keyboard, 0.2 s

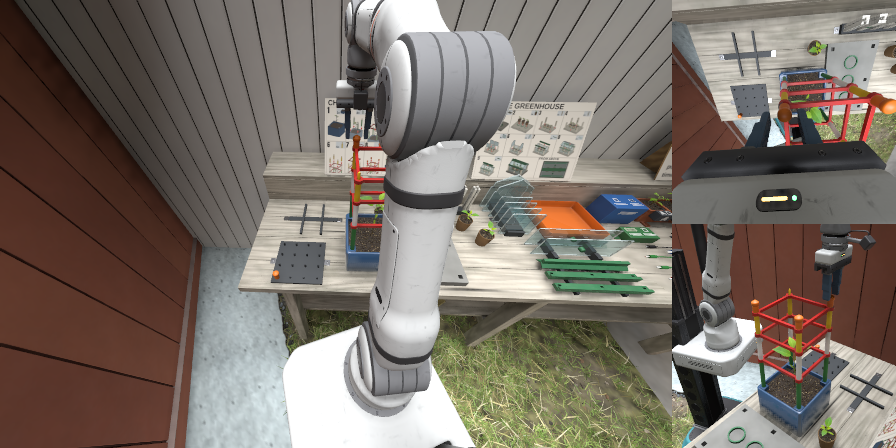R 57 287 591, 0 100 -1, 100 0 -2, 38. Base. Head -18 48. Camera 735, 0 74 67, 100 0 0

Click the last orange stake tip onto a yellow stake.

> a12 r25 s8
